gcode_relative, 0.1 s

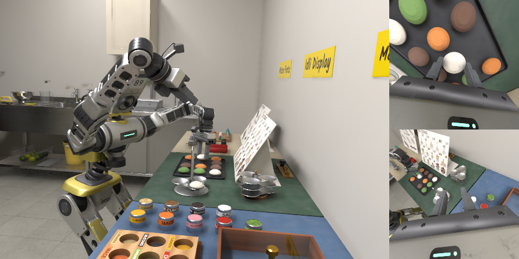R 544 -267 375, 30 76 -58, 93 -37 0, 32. L 367 256 58, -4 -8 -100, -86 51 -1, 51. Base. Camera 947 -1058 441, -43 89 -17, 90 44 4

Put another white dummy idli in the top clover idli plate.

T2 G91 G1 X8.1 Y-20.9 Z1.8 A0.0 B0.0 C3.0 S44.9
